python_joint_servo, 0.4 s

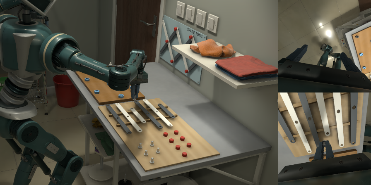R joints 36 85 -38 118 86 -90 145, 353 -400 86, -1 0 -100, -91 42 1, 8. L joints 116 81 -89 120 -72 111 -113, 330 358 253, 0 0 -100, 42 -91 0, 110. Torso joints 323. Base. Camera -916 -1443 862, 71 57 -42, 65 -76 7
right.servo_j([0.622, 1.482, -0.659, 2.053, 1.495, -1.577, 2.537])
right.gripper.move(0.008)
left.servo_j([2.031, 1.410, -1.558, 2.093, -1.262, 1.933, -1.965])
left.gripper.move(0.110)
torso.move(0.323)
base.move(0.000, 0.000, 0.000)

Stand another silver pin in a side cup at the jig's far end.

right.servo_j([0.848, 1.074, -0.754, 1.940, 1.324, -1.827, 2.699])
right.gripper.move(0.000)
